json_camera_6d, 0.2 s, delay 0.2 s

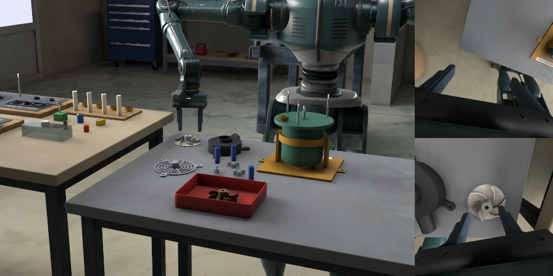R -59 -36 1981, 0 96 29, -99 -5 15, 56. L 684 -209 1677, 0 96 29, -97 -7 23, 110. Base. Camera 599, 0 -96 -29
{"right": {"position": [-0.059, -0.036, 1.981], "rotation": [-0.153, 0.290, -0.945, -0.988, -0.045, 0.146], "gripper": 0.056}, "left": {"position": [0.684, -0.209, 1.677], "rotation": [-0.241, 0.281, -0.929, -0.971, -0.072, 0.230], "gripper": 0.110}, "base": [0.000, 0.000, 0.000]}

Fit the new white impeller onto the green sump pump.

{"right": {"position": [-0.059, -0.034, 1.982], "rotation": [-0.153, 0.292, -0.944, -0.988, -0.045, 0.146], "gripper": 0.056}, "left": {"position": [0.684, -0.208, 1.677], "rotation": [-0.241, 0.281, -0.929, -0.971, -0.072, 0.230], "gripper": 0.110}, "base": [0.000, 0.000, 0.000]}
